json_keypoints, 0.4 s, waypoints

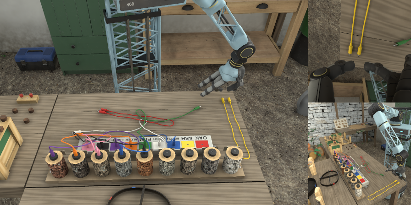R 524 327 863, -14 -6 -99, -12 -99 8, 23, tips 0 -24 158, 30 124 157, 0 22 160, -30 122 159. Camera 1418 -291 1751, -70 19 -69, 28 96 -1
{"arm": {"points": [541.6, 334.0, 981.1, 527.0, 347.7, 860.9, 521.7, 305.6, 864.3], "thumb": [0.0, -24.3, 158.1], "index": [30.3, 124.4, 157.1], "middle": [0.0, 21.6, 160.4], "ring": [-30.3, 122.1, 159.3]}}

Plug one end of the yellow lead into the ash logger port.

{"arm": {"points": [542.1, 332.4, 973.7, 527.5, 347.0, 853.6, 522.1, 305.1, 856.6], "thumb": [0.0, -24.1, 158.2], "index": [30.3, 124.7, 156.9], "middle": [0.0, 22.0, 160.3], "ring": [-30.3, 126.0, 155.4]}}
